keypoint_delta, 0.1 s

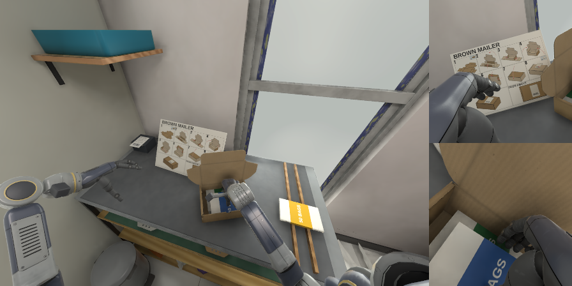R 57 626 387, -1 100 7, -12 -7 99, 65, tips 15 6 124, 21 86 126, 4 86 125, -12 87 122, -27 89 109. L -308 431 322, 50 85 16, -24 31 -92, 96, tips 15 12 123, 21 -106 124, 4 -106 125, -12 -107 121, -28 -105 102. Base. Camera 1510, 0 62 79, 100 0 0

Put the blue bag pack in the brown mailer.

R500502500498499516502500486t501506500i500500500m500500500r500500500l500499500 L500500500500500500500500500t500500500i500500500m500500500r500500500l500501500 B500500500
